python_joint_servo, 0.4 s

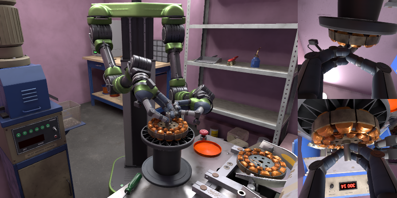R joints -24 44 78 -21 -63 -97, 796 113 202, 51 60 -61, -77 64 0, 7, tips 0 -14 145, 12 13 147, -12 9 147. L joints 9 19 95 47 -33 -132, 752 154 200, 58 -81 1, 81 58 0, 0, tips 0 6 129, 12 -4 130, -12 -4 130. Torso joints 596. Camera 1413 37 480, -94 3 -33, 3 100 0
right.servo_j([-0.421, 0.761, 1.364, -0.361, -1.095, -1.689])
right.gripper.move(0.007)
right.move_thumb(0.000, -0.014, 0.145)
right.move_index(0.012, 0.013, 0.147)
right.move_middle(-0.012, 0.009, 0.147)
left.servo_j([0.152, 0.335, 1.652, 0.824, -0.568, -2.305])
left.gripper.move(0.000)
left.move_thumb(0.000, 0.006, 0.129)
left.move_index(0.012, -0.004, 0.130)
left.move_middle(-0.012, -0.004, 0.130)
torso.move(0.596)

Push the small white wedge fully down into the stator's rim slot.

right.servo_j([-0.422, 0.761, 1.364, -0.361, -1.094, -1.688])
right.gripper.move(0.000)
right.move_thumb(0.000, -0.006, 0.142)
right.move_index(0.012, 0.009, 0.146)
right.move_middle(-0.012, 0.007, 0.146)
left.servo_j([0.153, 0.332, 1.636, 0.843, -0.558, -2.328])
left.move_thumb(0.000, 0.004, 0.129)
left.move_index(0.012, -0.003, 0.130)
left.move_middle(-0.012, -0.002, 0.129)
